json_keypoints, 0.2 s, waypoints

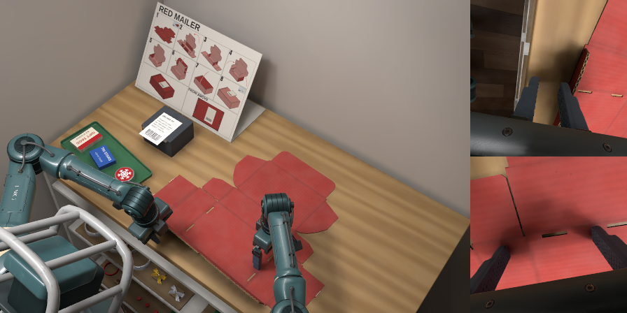R 578 -106 795, 0 0 -100, -100 1 0, 109. L 415 145 828, 24 -1 -97, 97 -2 24, 27. Base. Camera -123 -514 2141, 51 39 -76, 62 -78 1
{"right": {"points": [578.5, -106.3, 914.9, 643.1, -106.7, 794.9, 513.9, -105.5, 794.9]}, "left": {"points": [386.2, 145.6, 944.5, 437.5, 144.2, 833.6, 392.3, 145.1, 822.4]}, "base": [0.0, 0.0, 0.000]}

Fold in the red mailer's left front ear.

{"right": {"points": [577.0, -105.9, 905.9, 641.0, -105.2, 785.4, 511.0, -105.5, 786.4]}, "left": {"points": [402.1, 155.8, 946.9, 470.5, 154.5, 840.9, 395.6, 156.0, 820.9]}}
